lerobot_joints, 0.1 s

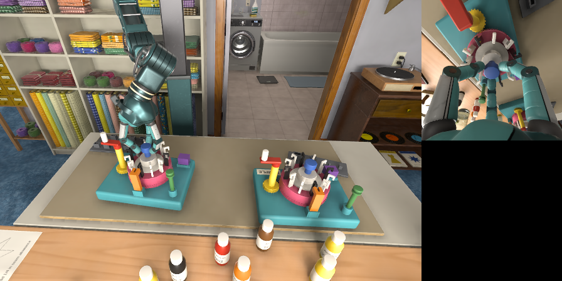R joints -109 54 49 -41 -99 -101, -33 556 156, 0 0 -100, -94 -35 0, 31, tips 0 -24 153, 21 12 153, -20 12 152. Torso joints 754. Base. Camera -168 1089 559, -8 -80 -59, -100 10 0
{"j1.pos": -108.6, "j2.pos": 54.5, "j3.pos": 49.2, "j4.pos": -40.6, "j5.pos": -99.2, "j6.pos": -100.6, "grip.pos": 21, "thumb_x.pos": 0.0, "thumb_y.pos": -24.1, "thumb_z.pos": 152.8, "index_x.pos": 20.6, "index_y.pos": 11.9, "index_z.pos": 152.5, "middle_x.pos": -20.4, "middle_y.pos": 11.8, "middle_z.pos": 152.0, "t1.pos": 754.0, "forward.pos": 0.0, "left.pos": 0.0, "turn_left.pos": 0.0}

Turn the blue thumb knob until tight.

{"j1.pos": -107.9, "j2.pos": 47.7, "j3.pos": 63.4, "j4.pos": -35.6, "j5.pos": -91.1, "j6.pos": -122.6, "grip.pos": 24, "thumb_x.pos": 0.0, "thumb_y.pos": -26.3, "thumb_z.pos": 152.8, "index_x.pos": 22.8, "index_y.pos": 13.4, "index_z.pos": 152.4, "middle_x.pos": -21.9, "middle_y.pos": 12.5, "middle_z.pos": 152.1, "t1.pos": 754.0, "forward.pos": -0.1, "left.pos": 0.0, "turn_left.pos": 0.0}
